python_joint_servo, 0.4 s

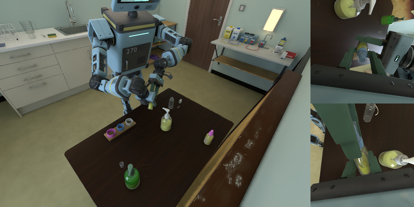R joints 63 29 -30 82 -106 98 -86, 544 -196 950, -2 51 -86, 89 40 22, 30. L joints 99 6 -96 88 52 -43 -67, 520 -170 993, 42 -61 -67, 8 -71 70, 40. Torso joints 479. Base. Camera 1074 -636 1545, -57 50 -65, 63 77 4
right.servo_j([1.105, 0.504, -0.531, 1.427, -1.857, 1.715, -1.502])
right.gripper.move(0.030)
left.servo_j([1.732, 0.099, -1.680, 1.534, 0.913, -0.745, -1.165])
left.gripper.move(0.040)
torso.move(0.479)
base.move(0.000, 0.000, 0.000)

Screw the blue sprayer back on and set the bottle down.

right.servo_j([1.066, 0.517, -0.506, 1.465, -1.854, 1.682, -1.457])
right.gripper.move(0.021)
left.servo_j([1.785, 0.208, -1.666, 1.698, 0.916, -0.793, -1.160])
